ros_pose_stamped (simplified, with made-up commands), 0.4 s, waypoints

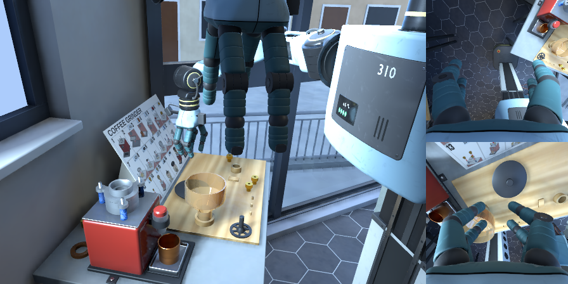R 370 -414 190, -3 3 -100, -64 -76 0, 36, tips 18 -27 131, 19 26 131, -19 26 131, -19 -27 131. L 382 151 506, 0 0 -100, 0 -100 0, 112, tips 19 66 131, 19 -66 131, -19 -66 131, -19 66 131. Base. Camera 460 435 605, -17 -89 -42, -98 17 3
right_pose: {position: {x: 0.3698, y: -0.4140, z: 0.1895}, orientation: {x: -0.939, y: 0.343, z: 0.022, w: 0.010}}
right_gripper: {position: 0.0363}
right_thumb: {thumb_x: 0.0183, thumb_y: -0.0266, thumb_z: 0.1309}
right_index: {index_x: 0.0186, index_y: 0.0260, index_z: 0.1310}
right_middle: {middle_x: -0.0186, middle_y: 0.0262, middle_z: 0.1311}
right_ring: {ring_x: -0.0186, ring_y: -0.0265, ring_z: 0.1311}
left_pose: {position: {x: 0.3823, y: 0.1509, z: 0.5063}, orientation: {x: 1.000, y: 0.001, z: -0.001, w: 0.000}}
left_gripper: {position: 0.1117}
left_thumb: {thumb_x: 0.0186, thumb_y: 0.0661, thumb_z: 0.1310}
left_index: {index_x: 0.0186, index_y: -0.0661, index_z: 0.1311}
left_middle: {middle_x: -0.0186, middle_y: -0.0661, middle_z: 0.1311}
left_ring: {ring_x: -0.0186, ring_y: 0.0661, ring_z: 0.1310}
base: {forward: 0.0000, left: 0.0000, turn_left: 0.000}

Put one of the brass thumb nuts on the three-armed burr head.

right_pose: {position: {x: 0.2644, y: -0.5347, z: 0.1433}, orientation: {x: -0.940, y: 0.339, z: 0.035, w: 0.014}}
right_gripper: {position: 0.0365}
right_thumb: {thumb_x: 0.0180, thumb_y: -0.0269, thumb_z: 0.1314}
right_index: {index_x: 0.0186, index_y: 0.0263, index_z: 0.1311}
right_middle: {middle_x: -0.0186, middle_y: 0.0265, middle_z: 0.1317}
right_ring: {ring_x: -0.0186, ring_y: -0.0269, ring_z: 0.1312}
left_pose: {position: {x: 0.3825, y: 0.1511, z: 0.5063}, orientation: {x: 1.000, y: 0.001, z: 0.000, w: 0.000}}
base: {forward: -0.0001, left: 0.0000, turn_left: 0.000}
